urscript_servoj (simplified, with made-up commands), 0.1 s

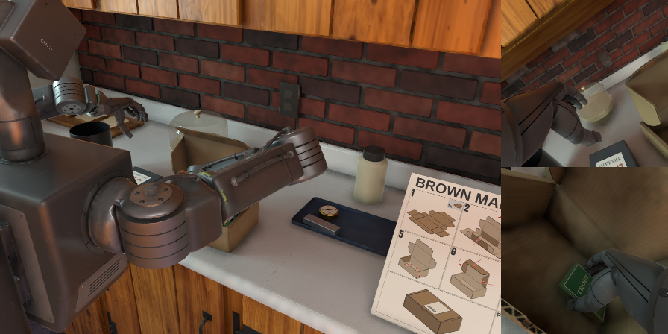R joints 93 24 -121 107 42 -64 105, 516 -52 916, 0 0 -100, 100 -1 0, 52, tips 13 6 105, 18 70 106, 4 70 106, -11 69 102, -23 65 92. L joints 67 66 -58 127 46 -61 63, 537 200 1145, 35 -23 -91, -93 5 -37, 54, tips 12 -6 105, 18 -72 106, 3 -73 106, -10 -73 102, -23 -75 91. Torso joints 778. Base. Camera -331 -542 1589, 81 38 -46, 42 -91 0
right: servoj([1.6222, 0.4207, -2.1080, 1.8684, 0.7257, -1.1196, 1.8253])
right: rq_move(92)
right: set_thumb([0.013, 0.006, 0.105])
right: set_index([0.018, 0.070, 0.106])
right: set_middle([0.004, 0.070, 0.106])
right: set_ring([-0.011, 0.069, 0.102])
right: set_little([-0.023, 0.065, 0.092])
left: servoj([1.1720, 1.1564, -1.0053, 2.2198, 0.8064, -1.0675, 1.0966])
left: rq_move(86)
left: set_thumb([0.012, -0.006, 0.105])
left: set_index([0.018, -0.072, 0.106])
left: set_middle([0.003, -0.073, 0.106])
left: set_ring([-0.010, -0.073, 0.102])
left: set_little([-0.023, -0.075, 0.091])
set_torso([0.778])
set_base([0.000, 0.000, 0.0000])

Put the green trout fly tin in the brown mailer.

right: rq_move(79)
right: set_thumb([0.013, 0.005, 0.105])
right: set_index([0.018, 0.072, 0.106])
right: set_middle([0.004, 0.073, 0.106])
right: set_ring([-0.011, 0.073, 0.102])
right: set_little([-0.024, 0.070, 0.092])
set_base([0.000, 0.000, 0.0005])
